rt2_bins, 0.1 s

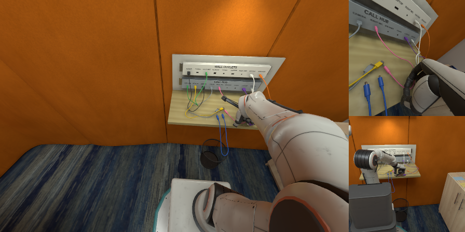R 474 -186 878, 5 0 -100, 69 -72 4, 0, tips 25 56 154, 28 73 156, 10 64 89, -15 61 80, -31 59 72. Base. Camera 19 162 1418, 67 4 -74, 7 -100 0

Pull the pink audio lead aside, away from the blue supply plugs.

0 129 122 129 128 128 132 255 128 128 128 128 128 128 128 128 128 128 128 128 128 128 128 128 128 128
